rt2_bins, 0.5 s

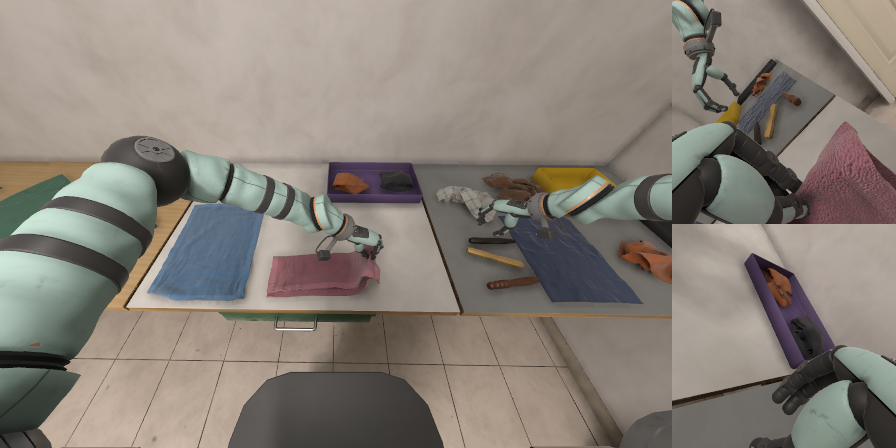R 498 -415 976, 3 2 -100, 86 51 3, 32, tips 13 17 104, 17 61 105, 3 62 105. L 439 -95 931, 1 -21 -98, -2 98 -21, 2, tips 12 -30 104, 18 -44 106, 3 -45 106. Base. Head 0 45. Camera 107 -2 1437, 66 0 -75, 0 -100 0

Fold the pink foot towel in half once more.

0 128 128 128 128 128 128 154 128 128 128 128 128 128 128 128 128 128 165 149 107 127 127 255 128 128 128 127 129 127 128 128 128 128 128 128 128 128
